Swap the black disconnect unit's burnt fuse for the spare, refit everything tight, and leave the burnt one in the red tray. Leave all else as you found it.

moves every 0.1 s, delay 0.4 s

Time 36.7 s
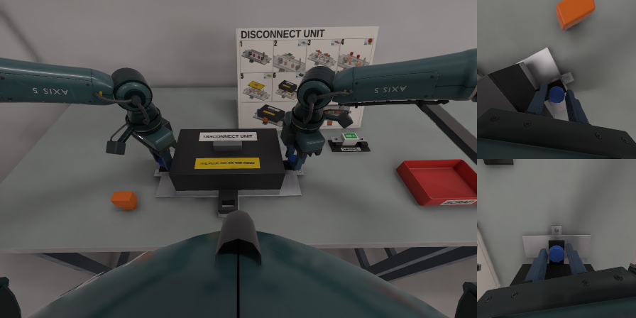C550 R536607336500600500500500400036e598527300 L451607334500600500438500578036e392525295 E500550

R500500500500559500500 L500500500500559500500
R500500500500558500500e498496500 L500500500500558500500e499501500
R500500500500558500500 L500500500500558500500
R500500500500558500500 L500500500500558500500
R500500500500558500500e498495500 L499500500500558501500e500500500
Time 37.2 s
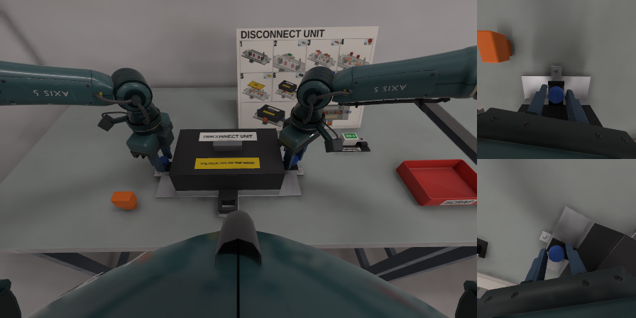C550 R536607335500600501416500446036e598526300 L451607334500600500532500595036e392526295 E500550

R500500500500558500500 L500500500500558501500
R500500500500559500500 L501500500500559500500
R500500500500550500500 L500500500500550500500
R500500500500533500500 L500500500500533500500e500500500
R500500500500517500480 L500500500500517500480
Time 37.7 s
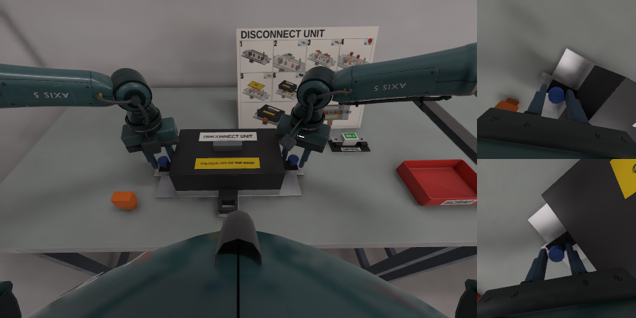C550 R536607335500600500420500560036e597523300 L451607334500600500600500503036e392527294 E500550

R500500500500507500500 L500500500500507500500
hold
hold
hold
hold
